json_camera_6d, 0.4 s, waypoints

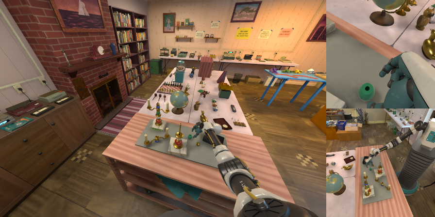R 252 208 905, -40 73 55, 7 -58 81, 34, tips 15 13 124, 15 80 125, 6 43 74, -10 40 66, -22 39 60. Base. Camera 1556, 0 -81 -58
{"arm": {"position": [0.252, 0.208, 0.905], "rotation": [-0.913, -0.367, -0.180, 0.072, -0.579, 0.812], "gripper": 0.034, "thumb": [0.015, 0.013, 0.124], "index": [0.015, 0.080, 0.125], "middle": [0.006, 0.043, 0.074], "ring": [-0.010, 0.040, 0.066], "little": [-0.022, 0.039, 0.060]}, "base": [0.000, 0.000, 0.000]}

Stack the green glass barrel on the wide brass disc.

{"arm": {"position": [0.238, 0.234, 0.926], "rotation": [-0.913, -0.367, -0.179, 0.073, -0.578, 0.812], "gripper": 0.024, "thumb": [0.015, 0.022, 0.124], "index": [0.015, 0.072, 0.125], "middle": [0.006, 0.043, 0.074], "ring": [-0.010, 0.040, 0.066], "little": [-0.021, 0.039, 0.060]}, "base": [0.000, 0.000, 0.000]}
